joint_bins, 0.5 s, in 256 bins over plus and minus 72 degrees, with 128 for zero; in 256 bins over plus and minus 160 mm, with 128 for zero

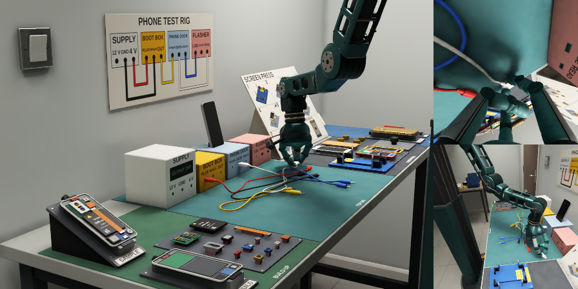R joints 32 20 57 -1 -88 24, 433 -265 16, 23 -46 -86, 53 -68 50, 24, tips 0 29 108, 12 7 155, -16 9 152. Torso joints 819. Base. Camera -381 1265 454, 57 -79 -22, -81 -59 -1

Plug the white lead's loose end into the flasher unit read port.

128 128 128 128 128 128 41 128 112 149 135 132 127 125 130 128 128 128 128 128
